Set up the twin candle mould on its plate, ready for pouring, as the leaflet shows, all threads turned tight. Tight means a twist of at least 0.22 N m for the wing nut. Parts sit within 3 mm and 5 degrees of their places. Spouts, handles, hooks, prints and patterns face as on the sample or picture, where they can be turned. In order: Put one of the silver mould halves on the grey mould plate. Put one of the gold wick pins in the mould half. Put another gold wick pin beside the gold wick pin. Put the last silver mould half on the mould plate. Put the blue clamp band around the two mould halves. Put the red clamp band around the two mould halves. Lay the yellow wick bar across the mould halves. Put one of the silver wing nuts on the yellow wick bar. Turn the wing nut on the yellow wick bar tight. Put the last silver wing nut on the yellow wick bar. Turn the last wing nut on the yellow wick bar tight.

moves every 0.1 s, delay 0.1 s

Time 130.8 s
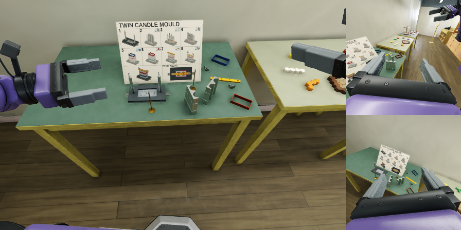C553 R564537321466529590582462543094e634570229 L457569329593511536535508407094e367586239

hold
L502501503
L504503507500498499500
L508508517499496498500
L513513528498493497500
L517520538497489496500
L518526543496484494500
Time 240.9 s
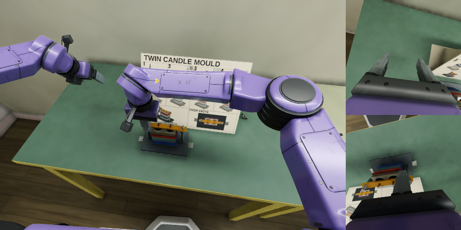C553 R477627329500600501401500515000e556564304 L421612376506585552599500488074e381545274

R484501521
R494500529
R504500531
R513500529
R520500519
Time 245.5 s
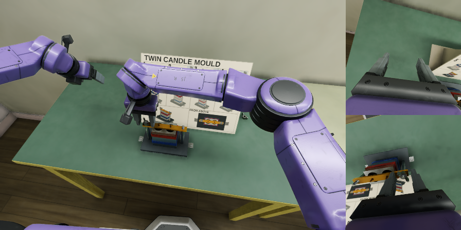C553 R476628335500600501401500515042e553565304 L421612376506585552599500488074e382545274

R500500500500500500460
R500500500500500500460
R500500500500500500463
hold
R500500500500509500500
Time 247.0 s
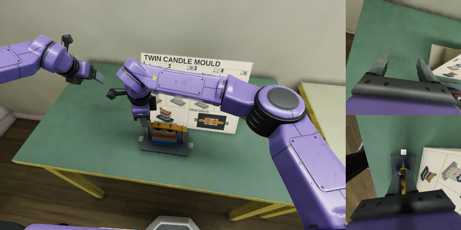C553 R476628335501600500501500600016e553571304 L421612376506585552599500488074e381545274

R499500500500536500500
R499500500500527500500
R499500500500521500500
R499500500500515500500
R499500500501510500500
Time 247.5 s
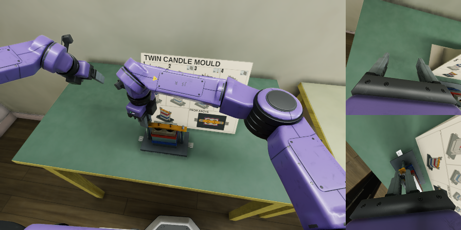C553 R476628335501600500544500590016e553573304 L421612376506585552599500488074e381545274

R499500500501507500500
hold
R500500500500505500500
R500500500500505500500
hold
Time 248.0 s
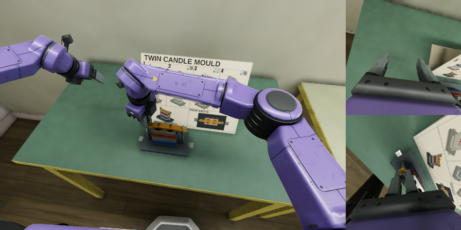C553 R476628335501600500549500587016e553573304 L421612376506585552599500488074e381545274

hold
hold
R499500500500503500527
hold
hold
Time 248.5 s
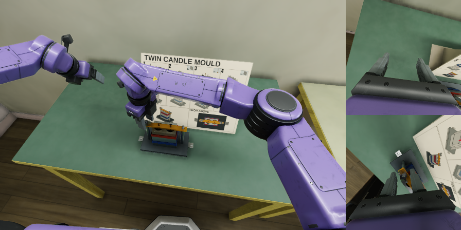C553 R476628335501600500552500586043e553573304 L421612376506585552599500488074e381545274

hold
R501497500
R501492500
R501482500
R501471500500501501500
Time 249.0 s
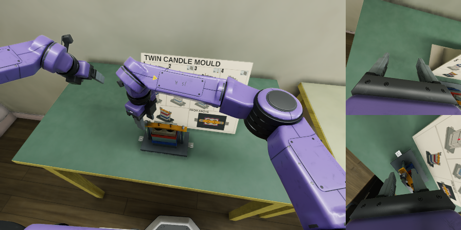C553 R476626335500600500553500585043e553573304 L421612376506585552599500488074e382544274

R506464498501502501500
R513462496501503502500
R524469492502504503500
R536481490502505503500
R548495486502506503500
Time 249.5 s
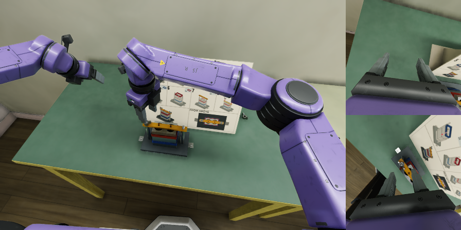C553 R481613333498600502556500583043e559566304 L421612376506585552599500488074e382545274

R557507484502506503500
R563515482502506503500e570520487
R566519480502506503500
R567520480502506503500
R567521480502506503500
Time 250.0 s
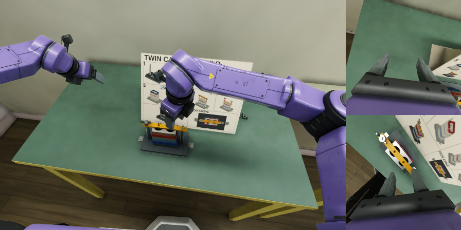C553 R504616327493600506563500578043e585571301 L421612376506585552599500488074e381545274

R566521480502506503500
R566521480502506503500
R566520480502506502500
R567520480502506502500
R567520480502506502500e550506432
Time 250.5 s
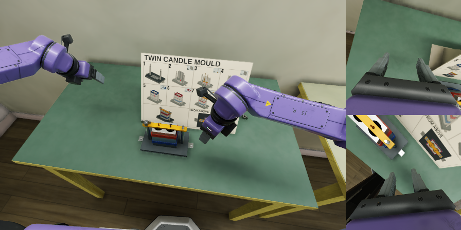C553 R532624319489599511569500572043e613577283 L421612376506585552599500488074e381545274

R567520480502506503500e544504425
R566520480503507502500
R566520481503506502500
R565519482503506502500
R563519484503506502500
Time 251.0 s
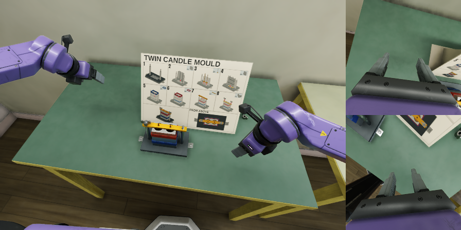C553 R560633311486598516576500565043e631578252 L421612376506585552599500488074e381545274

R558518492503506502500
R550517503503506502500
R538515520503506502500
R526513537503507502500
R515512552503507502500
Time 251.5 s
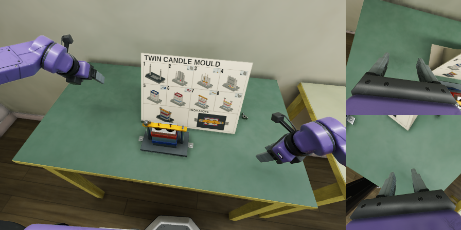C553 R581640311484596522581500559043e634572229 L421612376506585553599500488074e381545275

R507511564504506502500
R502510570504506502500
R499509572504506502500e489520555
R498509571504506502500
R498509569504506502500
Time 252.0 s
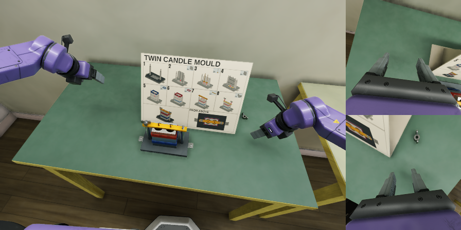C553 R584645338483595528586500551043e633578247 L421612376506585553599500488074e381544274

R498508563504506502500
R498506554504505501500
R498504541503504501500
R499502527
R499501516
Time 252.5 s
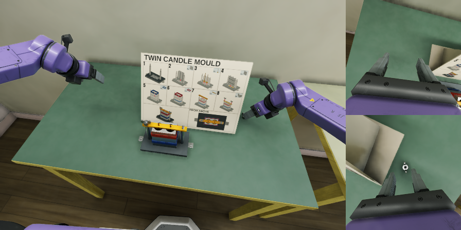C553 R584648359483593532589500545043e625583265 L421612376506585552599500488074e381544274

hold
R499500503501500500500
hold
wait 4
R500505501
R499510502
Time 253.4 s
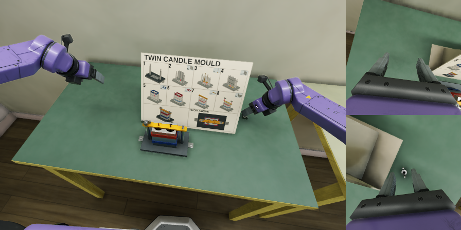C553 R584648364483593534590500545043e624584268 L421612376506585552599500488074e381544274

R499516503
R498519504
R498520503
R498519503
R499515502
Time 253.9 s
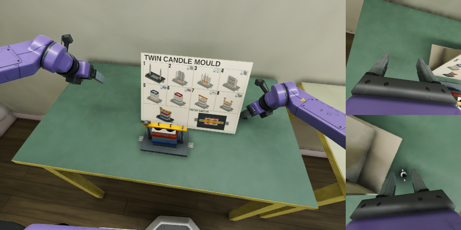C553 R583654365483593533590500545043e622586270 L421612376506585552599500488074e381544274

R500511501
hold
hold
hold
R500500500500499500460
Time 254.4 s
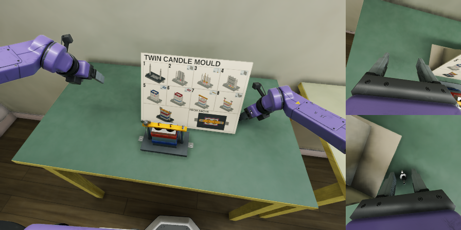C553 R583658365483593534590500544043e621588271 L421612376506585552599500488074e381544274

R500500500500499500460
R500500500500500500469
hold
hold
hold
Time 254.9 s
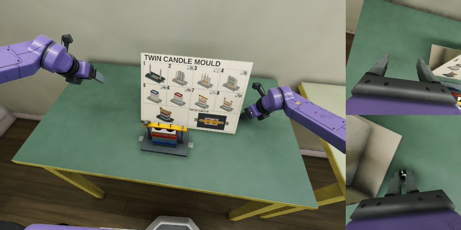C553 R583658365483593534589500545017e621588271 L421612376506585552599500488074e381544274

R500495497500499500500e502501496
R500490492500497500500
R500482479500492500500
R499477465500488500500
R496473452500482500500
R492472445500479500500
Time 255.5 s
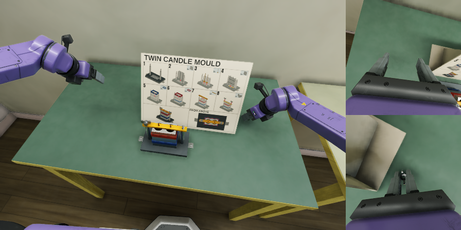C553 R583654360481593533586500551017e625586266 L421612376506585552599500488074e381544274

R484472445499477500500
R474471449499476500500
R463469457499475500500
R454467464499475501500
R447466469499476501500
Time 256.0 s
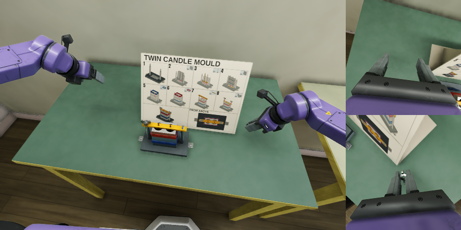C553 R575642339472593526566499575017e631579252 L421612376506585552599500488074e381545274

R444465471499476501500e495498515
R442465473500476500500e492500522
R442467475500475500500
R440471481500476500500
R439476487499476500500
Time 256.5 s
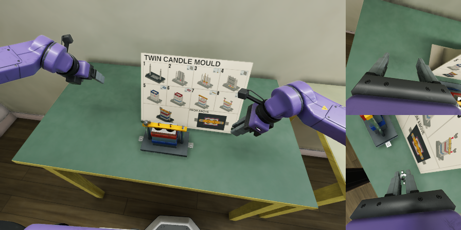C553 R553628327465593514536499593017e629578258 L421612376506585552599500488074e381544274

R437483497499476500500
R436489504500476501500
R436495510500477501500
R439497512501479501500e455502549
R447499512500482500500e457504541
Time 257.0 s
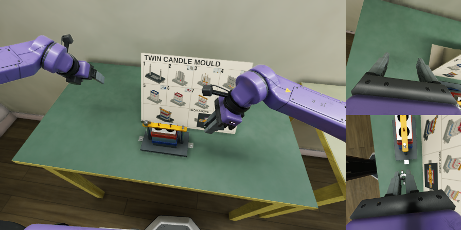C553 R527621325463593500502500600017e617577279 L421612376506585552599500488074e382544274

R457499511501485500500e463503531
R470500508500489501500e474500520
R481500506501493501500e482498513
R490500503e491500506
hold
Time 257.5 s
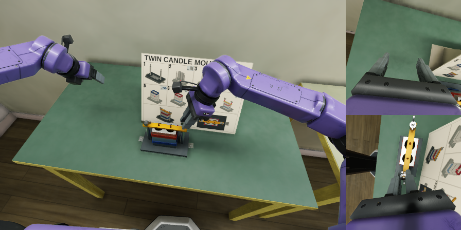C553 R509621329463593493481500598017e602578292 L421612376506585552599500488074e382545274

hold
hold
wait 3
R501501500
R501503500499500500500
R500506500
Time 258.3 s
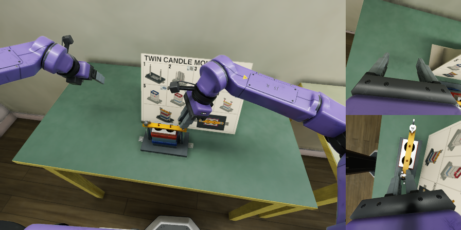C553 R508621330463593493480500598017e601578292 L421612376506585552599500488074e381545274

R500508500
R500508500
R500506500
R500504500
R500502500
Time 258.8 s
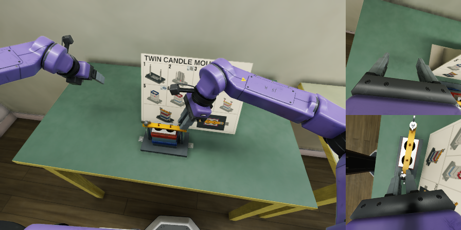C553 R508624330463593492480501598017e601579292 L421612376506585552599500488074e382545274

hold
hold
R500503500
R500506500
R500508500
R500506500
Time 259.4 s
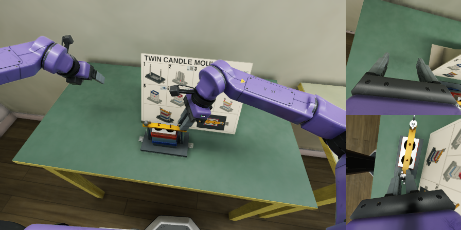C553 R508625330463593492480500598017e601580292 L421612376506585552599500488074e382545274

R500504500500503500500
R501501501500507500500
R501501501500512500500
R500501501500517500500
R501501501500521500500
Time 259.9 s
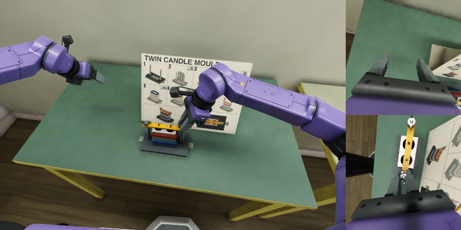C553 R508626330463593494486500599017e602581292 L421612376506585553599500488074e382545275

R501501501500523500500
R501501501500525500500
R501501501500525500500
R501501501500525500500
R501501501500525500500
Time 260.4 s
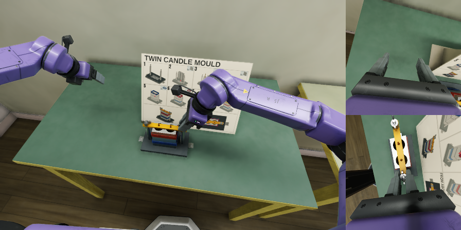C553 R508626330463593507518500598017e604582290 L421612376506585552599500488074e382545274

R501501501500525500500
R501501501500525500500
R501501501500525500500e496504502
R501501501500525500500
R501501501499525500500
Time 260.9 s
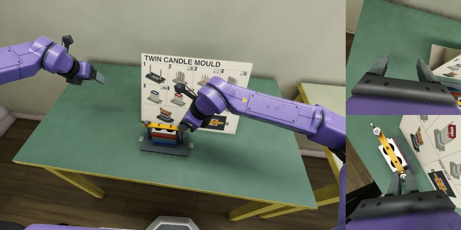C553 R508626331468593520552500585017e605582290 L421612376506585552599500488074e382545274

R501501501499525500500
R501501501500525500500
R501501501500525500500
R501501500500525500500
R501501500499525500500
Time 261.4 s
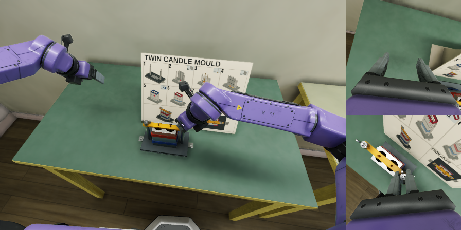C553 R509626331476593529577500564017e602582292 L421612376506585553599500488074e382545274

R501501500499525500500
R501501500500525500500
R501501500500525500500
R501501500500525500500e485501508
R501501500499525500500
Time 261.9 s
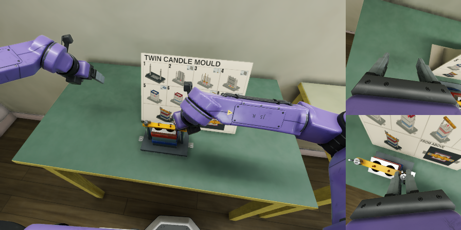C553 R509626331489592536596500529017e597581295 L421612376506585552599500488074e382545274

R501501500500524500500
R501501500500522500500
R500501500500519500500
R500501500500515500500
R500501500500511500513
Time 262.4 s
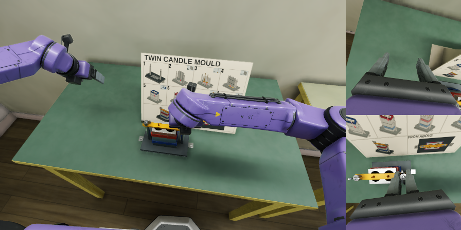C553 R509626331500592538600500498017e591580298 L421612376506585552599500488074e382544274

hold
hold
hold
R500500499498500501500
R500500494492500502500
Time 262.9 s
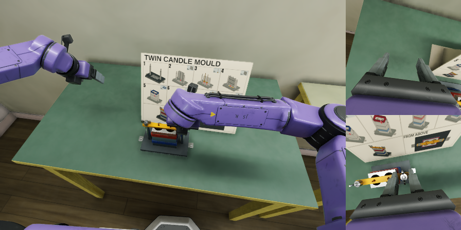C553 R509626331505592538599500486030e590580299 L421612376506585552599500488074e382544274

R499501489486500502500
R497500481481500502500
R496500476479500502500
R494499477478500503500
R494500481479500503500
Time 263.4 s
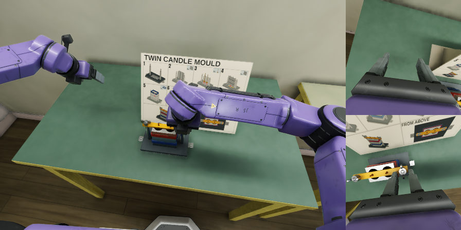C553 R508626326503598520599500485030e589581299 L421612376506585552599500488074e381544274

R496500488485500503500
R498500494
hold
hold
hold
